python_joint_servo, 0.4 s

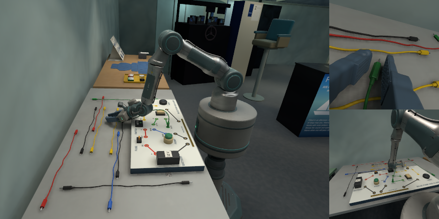R joints -26 57 111 -142 55 -16, 684 185 24, 90 -11 -42, -6 -99 13, 21. Torso joints 192. Base. Camera 164 1193 629, 17 -88 -44, -97 -22 7
arm.servo_j([-0.460, 0.987, 1.942, -2.484, 0.963, -0.287])
arm.gripper.move(0.021)
torso.move(0.192)
base.move(0.000, 0.000, 0.000)

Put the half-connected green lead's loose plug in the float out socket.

arm.servo_j([-0.460, 0.999, 1.936, -2.485, 0.966, -0.285])
arm.gripper.move(0.013)
